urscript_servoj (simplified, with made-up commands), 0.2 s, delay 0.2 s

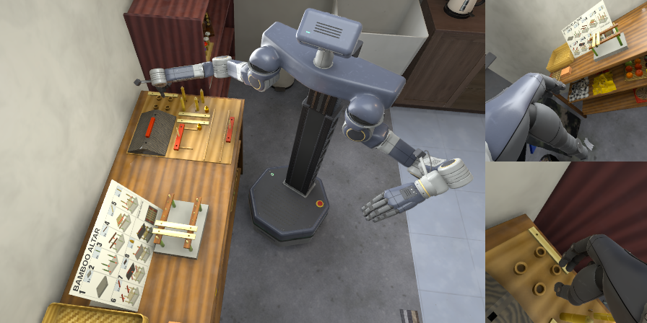R joints 98 64 -73 64 23 -94 91, 203 -738 121, 0 1 -100, -67 -74 -1, 26, tips 15 27 124, 24 67 125, 6 68 125, -10 40 66, -22 40 60. L joints 100 70 -38 101 113 -103 -31, 312 408 396, 19 -15 -97, -77 60 -24, 96, tips 15 12 123, 21 -106 124, 4 -106 125, -13 -107 122, -28 -104 102. Torso joints 624. Base. Camera 923 311 1374, -42 -32 -85, -60 80 0
right: servoj([1.7123, 1.1150, -1.2731, 1.1137, 0.3972, -1.6435, 1.5915])
right: rq_move(187)
right: set_thumb([0.015, 0.027, 0.124])
right: set_index([0.024, 0.067, 0.125])
right: set_middle([0.006, 0.068, 0.125])
right: set_ring([-0.010, 0.040, 0.066])
right: set_little([-0.022, 0.040, 0.060])
left: servoj([1.7489, 1.2263, -0.6654, 1.7590, 1.9739, -1.8064, -0.5488])
left: rq_move(0)
left: set_thumb([0.015, 0.012, 0.123])
left: set_index([0.021, -0.106, 0.124])
left: set_middle([0.004, -0.106, 0.125])
left: set_ring([-0.013, -0.107, 0.122])
left: set_little([-0.028, -0.104, 0.102])
set_torso([0.624])
set_base([0.000, 0.000, 0.0000])

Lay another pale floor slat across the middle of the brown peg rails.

right: servoj([1.5774, 1.1577, -1.2251, 0.6186, 0.4127, -1.4571, 1.6643])
right: set_middle([0.006, 0.067, 0.125])
right: set_ring([-0.010, 0.040, 0.065])
right: set_little([-0.021, 0.040, 0.060])
left: servoj([1.7481, 1.2277, -0.6649, 1.7580, 1.9742, -1.8064, -0.5483])
set_base([0.000, 0.000, 0.0002])
